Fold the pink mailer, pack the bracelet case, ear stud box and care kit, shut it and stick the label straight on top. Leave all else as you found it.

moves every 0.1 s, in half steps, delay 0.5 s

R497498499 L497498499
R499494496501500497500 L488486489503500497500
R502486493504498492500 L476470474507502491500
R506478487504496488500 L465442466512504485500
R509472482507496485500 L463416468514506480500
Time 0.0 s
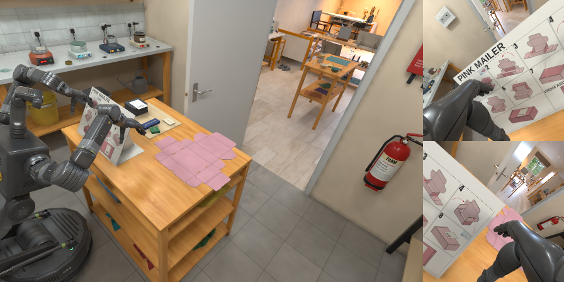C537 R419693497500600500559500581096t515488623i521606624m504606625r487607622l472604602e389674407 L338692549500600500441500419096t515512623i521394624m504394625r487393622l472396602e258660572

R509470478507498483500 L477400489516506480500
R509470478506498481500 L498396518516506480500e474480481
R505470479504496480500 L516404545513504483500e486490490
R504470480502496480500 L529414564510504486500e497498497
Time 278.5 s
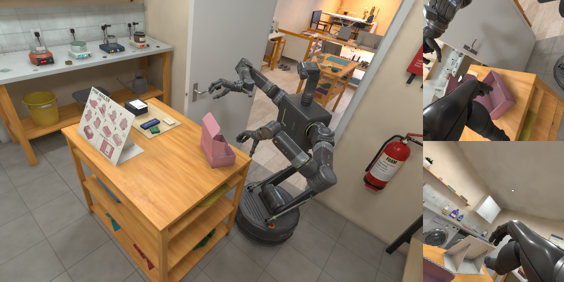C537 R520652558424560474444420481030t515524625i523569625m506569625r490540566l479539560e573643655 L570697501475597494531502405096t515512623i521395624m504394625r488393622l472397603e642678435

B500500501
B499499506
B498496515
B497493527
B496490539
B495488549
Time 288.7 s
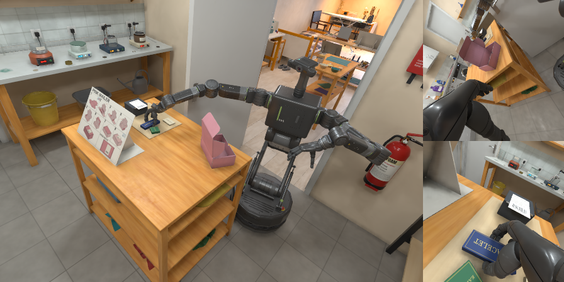C537 R423734592484597480422500562050t515514625i524577626m507580625r490540566l479539560e521674622 L639697482487597478590502456096t515512623i521395624m504394625r488393622l472397603e737678489

Rt501521496i499489498m499491497r500500497l501500497
Rt501522496i499489498m500489497
Ri499488498m500488497r500500497l501500497
Rt502521496r500500497
Rl500500497
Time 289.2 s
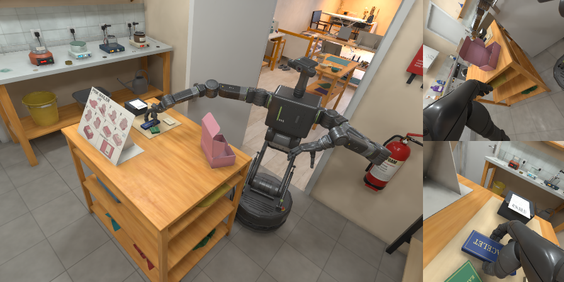C537 R423734592484597480422500562047t515515624i524577625m506577625r490540566l479539560e521674622 L639697482487597478590502456096t515512623i521395624m504394625r488393622l472397603e737678489

Rt502522496r500500497
hold
Rm499490498r499501497l500501498
hold
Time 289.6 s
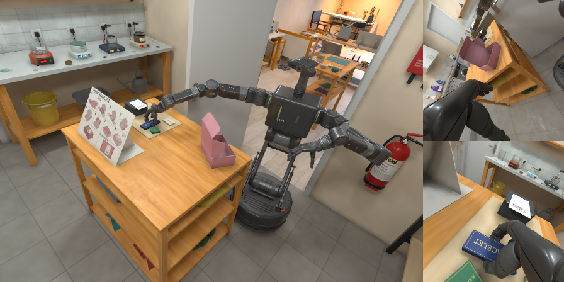C537 R423734592484597480422500562044t515516624i524576625m506576625r490540562l480539556e521674622 L639697482487597478590502456096t515512623i521395624m504394625r488393622l472397603e737678489

R504486501
R504466501r500501499l500501499
R509448495
R517440483499498503500
R531436466498496505500r500501499l500501499
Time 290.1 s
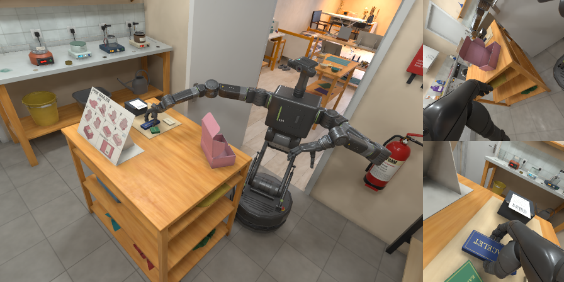C537 R423734592484597480422500562044t515516624i524575625m506576625r490541558l479540553e521674622 L639697482487597478590502456096t515512623i521395624m504394625r488393622l472397603e737678489

R544430449494494508500
R554424437495492510500
R559422433495490510500
R561424432495490510500
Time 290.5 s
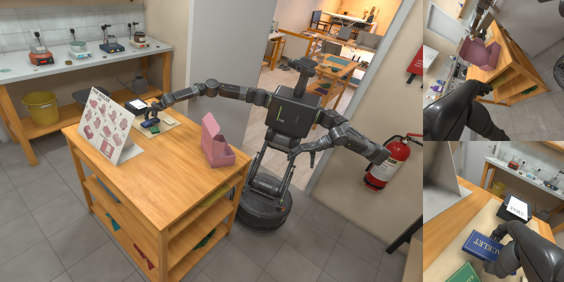C537 R424728591484597480422500562044t515516624i524575625m506576625r490541557l478541552e521672625 L639697482487597478590502456096t515512623i521395624m504394625r488393622l472397603e737678489

R563424431493490509500
R564426435494490508500
R567426436494488508500e504484499
R568426434494488508500
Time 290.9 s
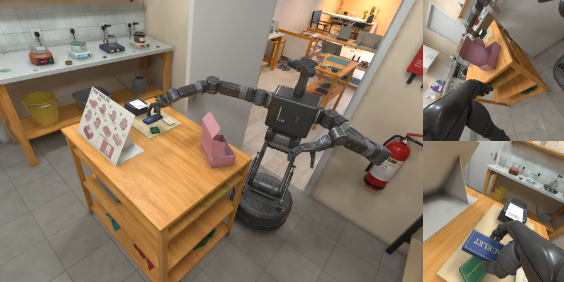C537 R432715581479595476419497559044t515516624i524575625m506576625r490542556l478542551e522670631 L639697482487597478590502456096t515512623i521395624m504394625r488393622l472397603e737678489

R571428435494488506500
R571430437496488506500
R574430438496486506500
R574430440495486504500
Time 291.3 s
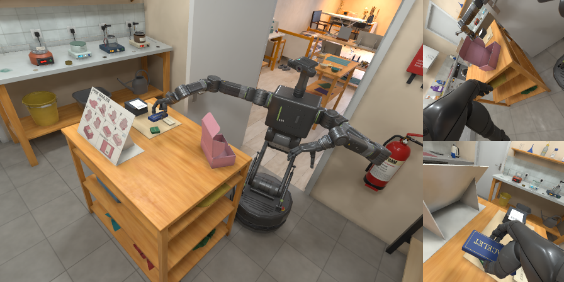C537 R443700568475592471416494553044t515516624i524575625m506576625r490542556l478542551e523668633 L639697482487597478590502456096t515512623i521395624m504394625r488393622l472397603e737678489

R578432443495486504500e501474485
R580434444495486504500e502468480
R583436448495484504500 L503498501
R588438448496484501500
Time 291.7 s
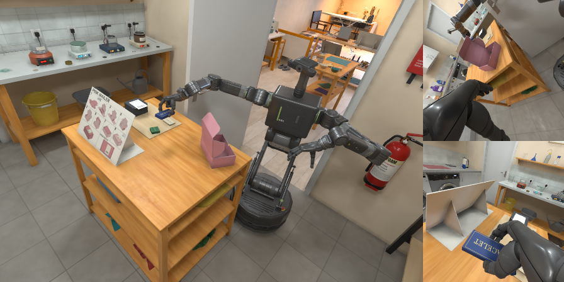C537 R457687556473590466412491547044t515516624i524575625m506576625r490542556l478542551e523665631 L639697482487597478590502456096t515512623i521395624m504394625r488393622l472397603e737678489

R590440449496482501500
R594444452498482501500
R596450458500480500500
R601454461501480497500e507464472
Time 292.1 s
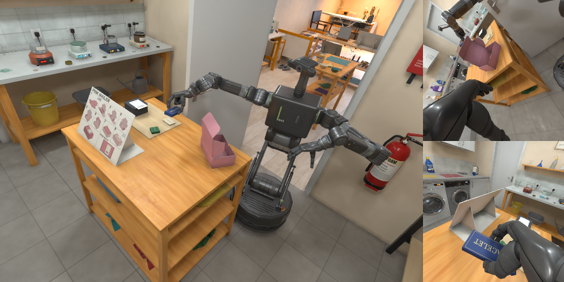C537 R471674544474588460408490539044t515516624i524575625m506576625r490542556l478542551e523660627 L639697482487597478590502456096t515512623i521395624m504394625r488393622l472397603e737678489

R605462466501480496500e509464476
R608470471502478495500e509466478
R611478478504476494500e508472480
R611492484506474494500e507478483
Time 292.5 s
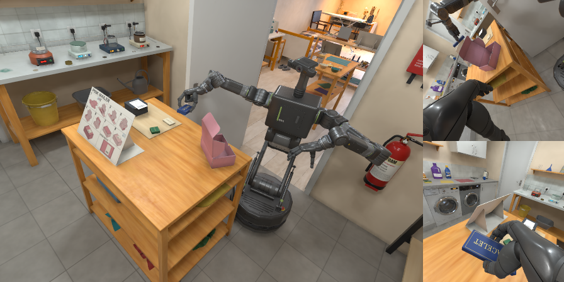C537 R489664535478587456405490528044t515516624i524575625m506576625r490542556l478542551e523654621 L639697482487597478590502456096t515512623i521395624m504394625r488393622l472397603e737678489

R612506493510474492500e505482485
R606524501512472492500
R601540509514472491500
R591560517516472492500t501522495i498489498m501490497r500501500
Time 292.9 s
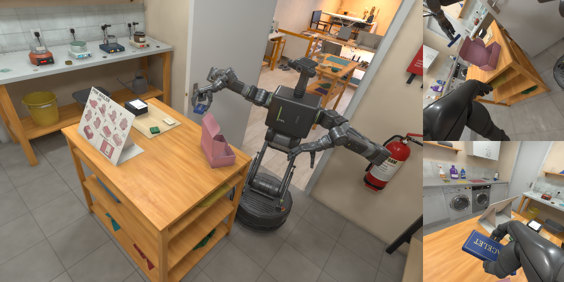C537 R509657528486588454401492514044t515516624i524575625m506576625r490542556l478542551e525648617 L639697482487597478590502456096t515512623i521395624m504394625r488393622l472397603e737678489

R576576522519474493500
R555590523517476494500
R536602524515478495500e488536521
R515608520512480498500e490540525
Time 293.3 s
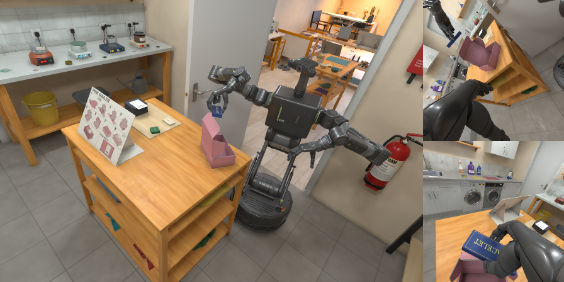C537 R531660527498591459400496496044t515516624i524575625m506576625r490542556l478542551e526646614 L639697482487597478590502456096t515512623i521395624m504394625r488393622l472397603e737678489

R497608516508484499500e489548529
R480608509507488502500e489550529
R466606501503490503500
R460592495
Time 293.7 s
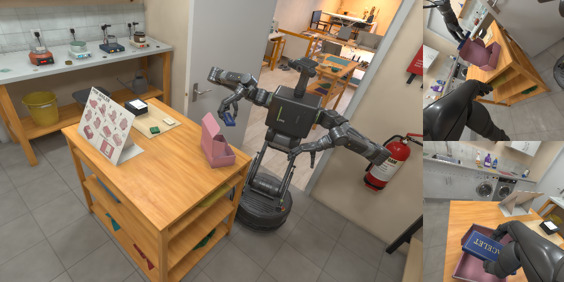C537 R545676531507595470402501479044t515516624i523575625m507576625r490543556l478542551e524651616 L639697482487597478590502456096t515512623i521395624m504394625r488393622l472397603e737678489

R459576491497496503500
R466550493
R482524498
R496504501
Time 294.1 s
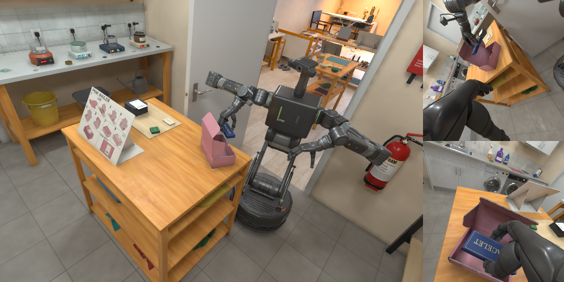C537 R543698534510597477405502469044t515516624i523575625m507576625r490543556l478542551e522660621 L639697482487597478590502456096t515512623i521395624m504394625r488393622l472397603e737678489

hold
hold
hold
hold
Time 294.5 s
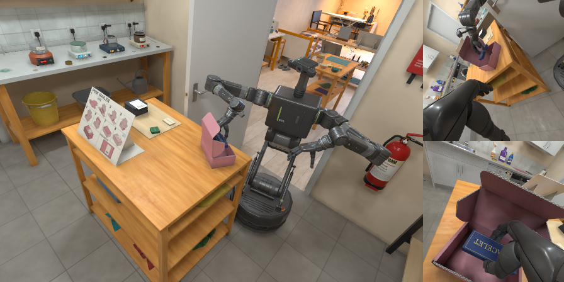C537 R536711532509597476406501467044t515516624i523575625m507576625r490543556l478542551e521666624 L639697482487597478590502456096t515512623i521395624m504394625r488393622l472397603e737678489

R502516499
R502536499
R502554499
R502556499
R503558501e497510497
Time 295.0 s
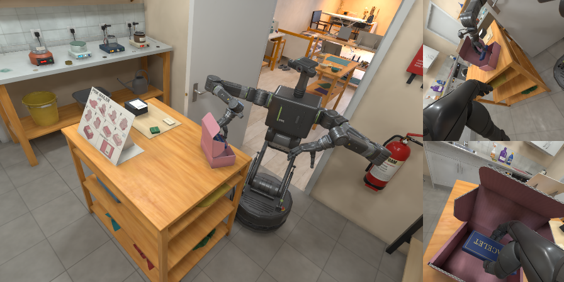C537 R536712532509597475406500467044t515516624i523575625m507576625r490543556l478542551e521666624 L639697482487597478590502456096t515512623i521395624m504394625r488393622l472397603e737678489

R503558501e497508497
R501550502
R501542502
R501530502
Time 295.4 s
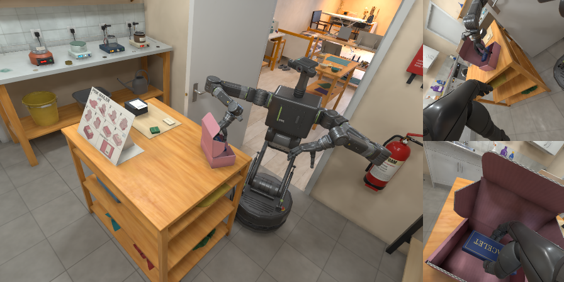C537 R536719532509597476406500467044t515516624i523575625m507576625r490543556l478542551e521668623 L639697482487597478590502456096t515512623i521395624m504394625r488393622l472397603e737678489

R501522502
R501512502
hold
R503498501
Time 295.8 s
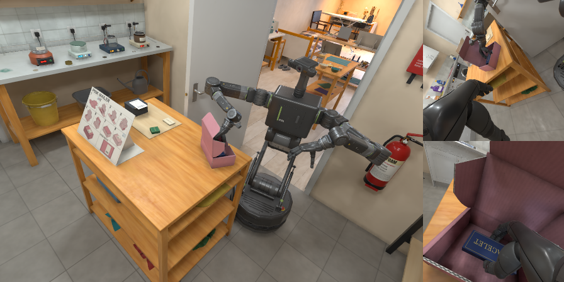C537 R536730532509597476406500467044t515516624i523575625m507576625r490543556l478542551e521670622 L639697482487597478590502456096t515512623i521395624m504394625r488393622l472397603e737678489

R503498501
hold
Rt501511499i500494499m500495499
Rt500501500i500499500m500499500
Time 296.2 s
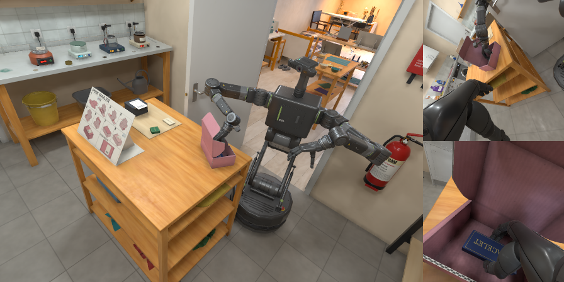C537 R536734532509597475406500467044t515516624i523575625m507576625r490543556l478542551e521671621 L639697482487597478590502456096t515512623i521395624m504394625r488393622l472397603e737678489

Rt500499500i500501500m500501500
Rt500499500i500502500m500502500
Rt500499500i500502500m500502500
Rt500498500i500503500m500503500
Rt500493500i500508500m500508500r500498503l500499503
Rt501494500r500497504
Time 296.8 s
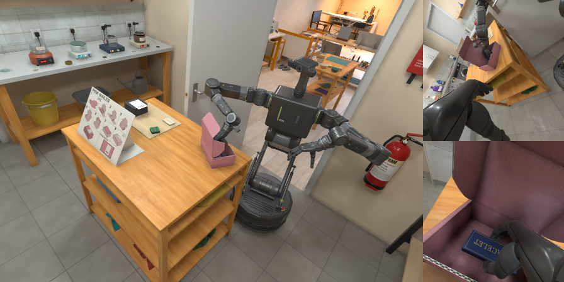C537 R536734532509597475406500467047t514514624i523576625m507576625r490543556l478542551e521671621 L639697482487597478590502456096t515512623i521395624m504394625r488393622l472397603e737678489

Rm499505500r500498506l501498506
Rt500499500l500499504
Rl500500503
Rr500500502l500500502
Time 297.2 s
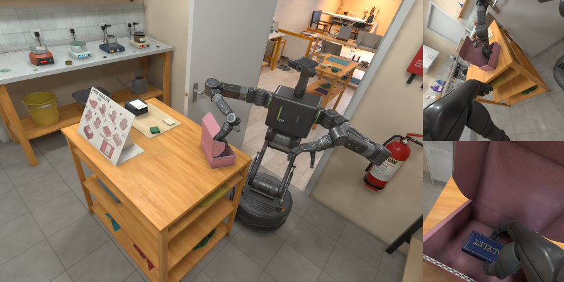C537 R536734532509597475406500467052t514513624i523579625m507580625r490543556l478542551e521671621 L639697482487597478590502456096t515512623i521395624m504394625r488393622l472397603e737678489

Rr500500502
Rr500500502
Rr500500502l501500501
R501496502
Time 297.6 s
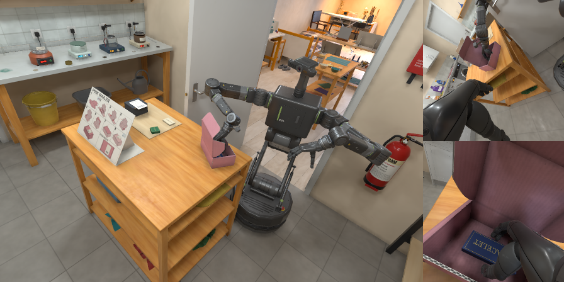C537 R536734532509597475406500467064t515507624i523585625m506586625r490540563l478540557e521671621 L639697482487597478590502456096t515512623i521395624m504394625r488393622l472397603e737678489

R501480502
R503460501l500500501
R502442499
R502432499
R503430501
R503432501e503478508 Le500498500
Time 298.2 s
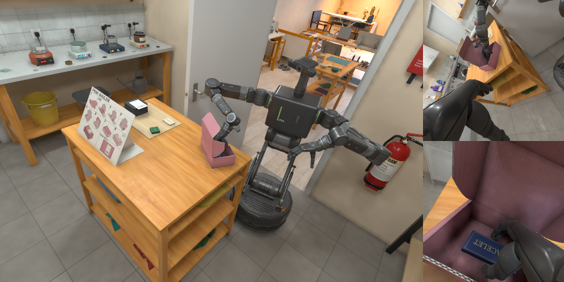C537 R536733532509597476406500467064t515507624i523586625m506586625r490540566l479539559e521671622 L639697482487597478590502456096t515512623i521395624m504394625r488393622l472397603e737678489

R501438502
R501446502
R503466501
R502484499
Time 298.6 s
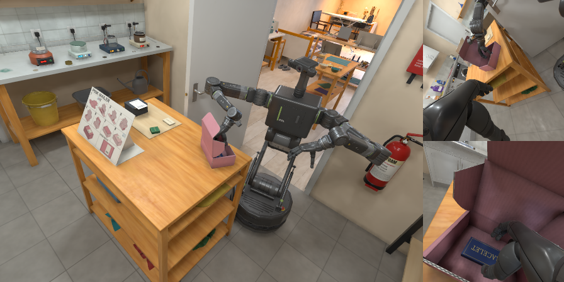C537 R536722532509597475406500467064t515507624i523586625m506586625r490540566l479539560e521668623 L639697482487597478590502456096t515512623i521395624m504394625r488393622l472397603e737678489

hold
hold
hold
hold
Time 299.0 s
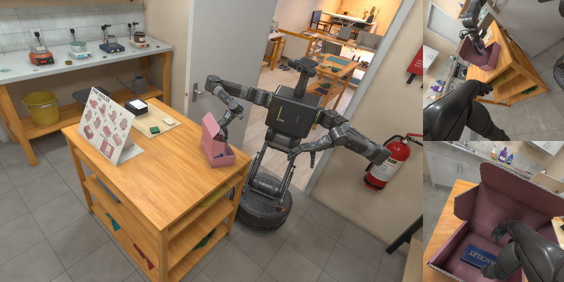C537 R536712532509597475406500467064t515507624i523586625m506586625r490540566l479539560e521665624 L639697482487597478590502456096t515512623i521395624m504394625r488393622l472397603e737678489

hold
R501498502
hold
hold
R501498502
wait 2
R519480493501498504500t500495500i500506500m500505500
R539460484502496506500t500492500i500508500m500508500
R557436476503492508500
R564424471503490508500e508444438
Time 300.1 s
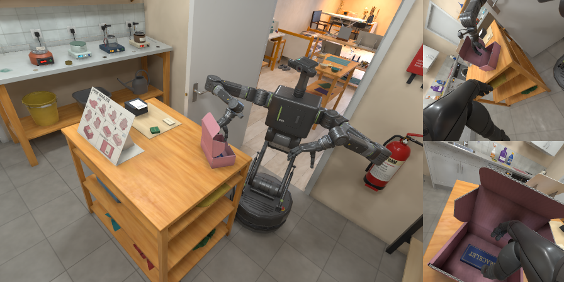C537 R535711532509597475406500467064t515507624i523586625m506586625r490540566l479539560e521665624 L639697482487597478590502456096t515512623i521395624m504394625r488393622l472397603e737678489

R562410472505490507500e511436441
R555404475506490504500e518434447
R538398480507492502500
R521396486508492499500
R494394496509492495500
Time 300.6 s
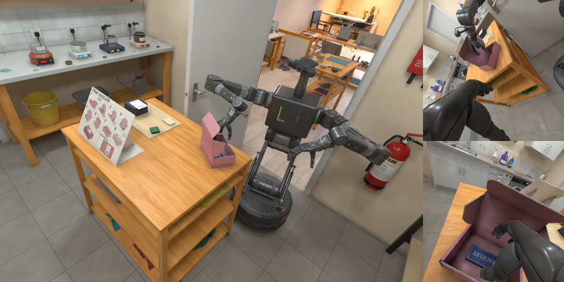C537 R543703529506597477407497464078t515500624i524593625m506593625r490540566l479539560e522658615 L639697482487597478590502456096t515512623i521395624m504394625r488393622l472397603e737678489

R470400506510492492500
R445416517509492490500
R428432525509494490500e500496532
R411450531510496492500
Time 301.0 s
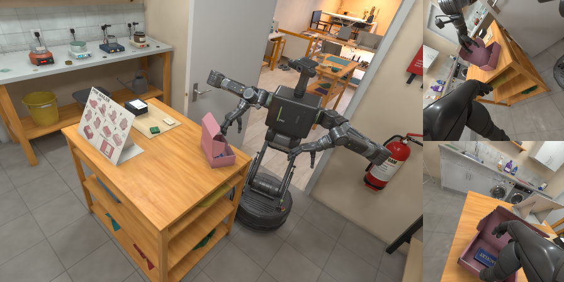C537 R552685524505598481409496458079t515499624i524593625m506594625r490540566l479539560e525647606 L639697482487597478590502456096t515512623i521395624m504394625r488393622l472397603e737678489

R404462534510498492500
R399478538511498494500
R397490540511498494500
R397500540509500497500e494520525
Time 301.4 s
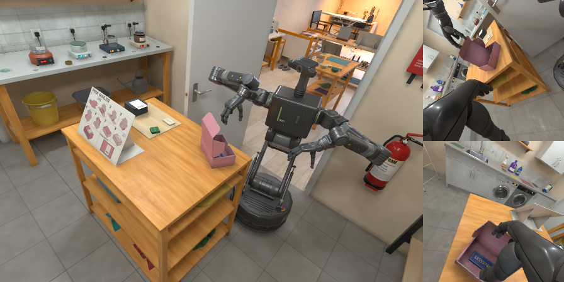C537 R545667525511599488412504453079t515499624i524593625m506594625r490540566l479539560e526644610 L639697482487597478590502456096t515512623i521395624m504394625r488393622l472397603e737678489

R396506541509500497500e496516525
R398514542508500499500e496514518
R400522541509500501500e496518518
R402530541510500503500
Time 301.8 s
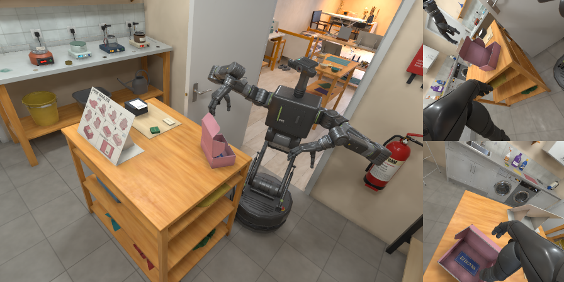C537 R527661532516599496413512452079t515499624i524593625m506594625r490540566l479539560e525647615 L639697482487597478590502456096t515512623i521395624m504394625r488393622l472397603e737678489

R404534540508500504500
R406538541508500504500
R410542540508500506500
R412546539507498508500
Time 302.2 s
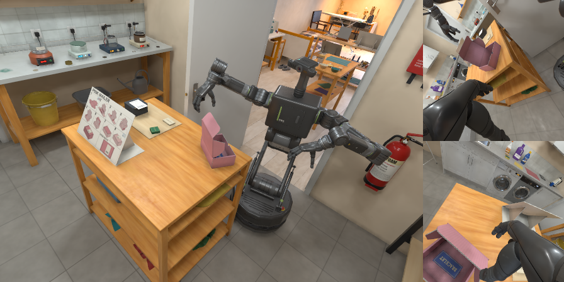C537 R506663540519598502414517453079t515499624i524593625m506594625r490540566l479539560e524651619 L639697482487597478590502456096t515512623i521395624m504394625r488393622l472397603e737678489

R414550539507498508500
R416556540507500508500e497516510
R418558539508500510500e500512511
R420562538507500513500e496518508
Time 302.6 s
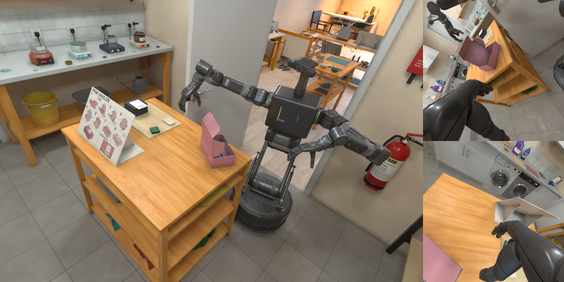C537 R487670548517598508413519454079t515499624i524593625m506594625r490540566l479539560e523655621 L639697482487597478590502456096t515512623i521395624m504394625r488393622l472397603e737678489

R423564535505500513500e496524506
R425568535505500513500e494524502
R427568534505500515500e497522503
R432570535505500515500e496522501
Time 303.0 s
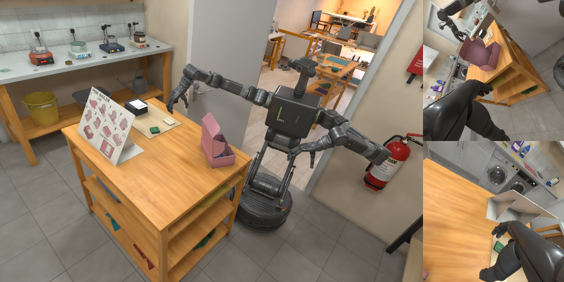C537 R470681555513598513413518454079t515499624i524593625m506594625r490540566l479539560e522658623 L639697482487597478590502456096t515512623i521395624m504394625r488393622l472397603e737678489

R433574534506500517500
R435576533506500517500
R439576532506500517500
R448568527503500516500
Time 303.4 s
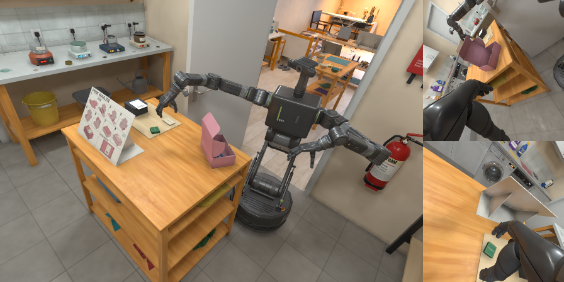C537 R454694562505598517412513454079t515499624i524593625m506594625r490540566l479539560e522662623 L639697482487597478590502456096t515512623i521395624m504394625r488393622l472397603e737678489

R460554520503500514500
R479530512
R493510505
hold
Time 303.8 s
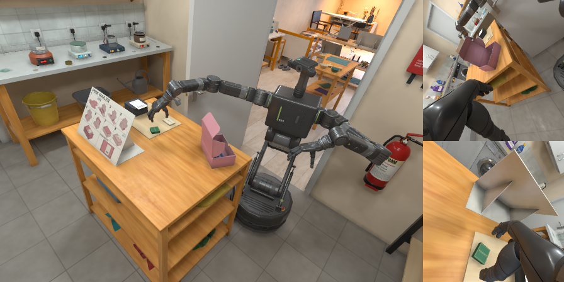C537 R440709568495598521411506455079t515499624i524593625m506594625r490540566l479539560e521667622 L639697482487597478590502456096t515512623i521395624m504394625r488393622l472397603e737678489

hold
hold
hold
R504496501
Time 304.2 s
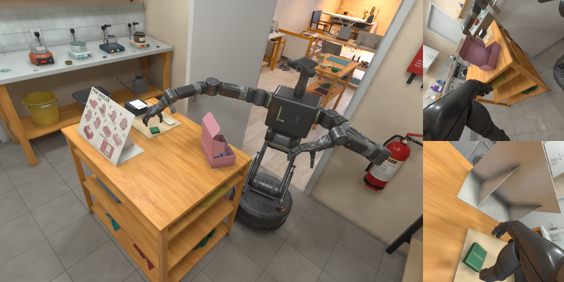C537 R432719572489597523411500455079t515499624i524593625m506594625r490540566l479539560e521670621 L639697482487597478590502456096t515512623i521395624m504394625r488393622l472397603e737678489

R504494501
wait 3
R508518510
R510540518500502500500
R511556519
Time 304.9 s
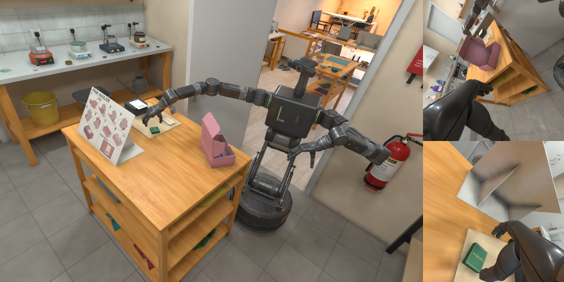C537 R432719572488597523411500455079t515499624i524593625m506594625r490540566l479539560e521670621 L639697482487597478590502456096t515512623i521395624m504394625r488393622l472397603e737678489

R508554512500502500500
R504548505
R503538503
R502520499
hold
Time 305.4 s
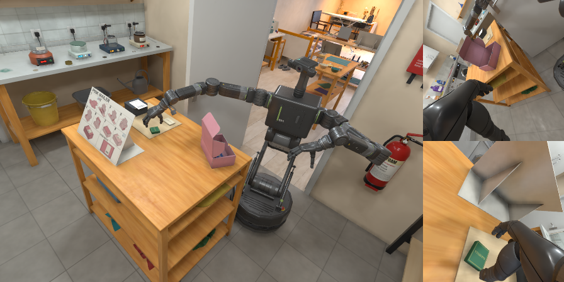C537 R433724574489597523411500455079t515499624i524593625m506594625r490540566l479539560e521672624 L639697482487597478590502456096t515512623i521395624m504394625r488393622l472397603e737678489

hold
hold
Rt500505500i500494500m500495500
hold
